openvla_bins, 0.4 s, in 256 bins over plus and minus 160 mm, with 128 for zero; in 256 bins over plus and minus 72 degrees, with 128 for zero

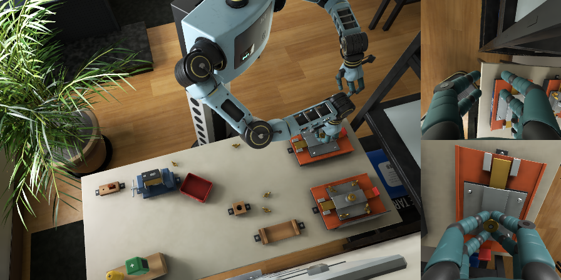R 450 -18 1155, 7 44 90, -41 -80 43, 1, tips 19 -9 130, 19 8 130, -19 8 130, -19 -8 130. L 554 -204 1154, 28 57 77, 30 71 -63, 33, tips 19 25 131, 19 -24 131, -19 -24 131, -19 24 131. Base. Camera 1138, -7 -43 -90

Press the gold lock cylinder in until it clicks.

128 128 128 128 128 128 38 128 128 128 128 129 129 128 128 128 128 128 128 128 128 128 128 128 128 75 128 128 128 128 128 128 128 128 128 128 128 128 128 128 128
